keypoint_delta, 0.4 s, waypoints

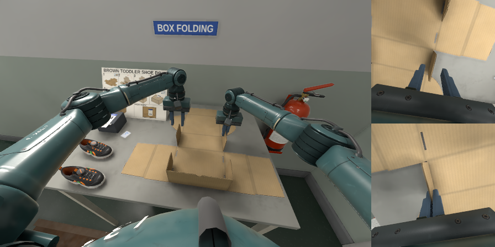R 197 469 458, -1 100 -5, -99 0 15, 2. L -38 395 456, -1 99 -12, -99 0 14, 36. Base. Head 9 41. Camera 531, 0 66 75, 100 0 0

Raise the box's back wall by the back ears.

R493487456505496557514496556 L499488502494488449494487449
